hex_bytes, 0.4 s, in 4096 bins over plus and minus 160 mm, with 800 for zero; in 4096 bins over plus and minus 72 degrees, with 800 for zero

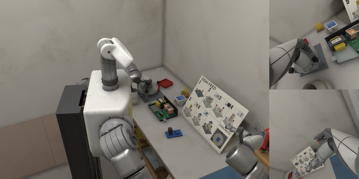R 409 730 805, -10 24 97, 99 12 7, 104, tips 9 -10 133, 25 112 135, 7 113 135, -11 113 131. L 44 1075 1594, -2 100 0, -83 -1 -56, 10, tips 16 -33 134, 17 -69 135, 7 -48 71, -11 -45 62. Base. Camera 1165, -2 55 83, 100 4 0

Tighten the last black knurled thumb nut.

8008058048008008000008008008008008008008008008008008008007F48068137F77FCCCCFFF80280E8098008008008017F37E78007E47F2800800800
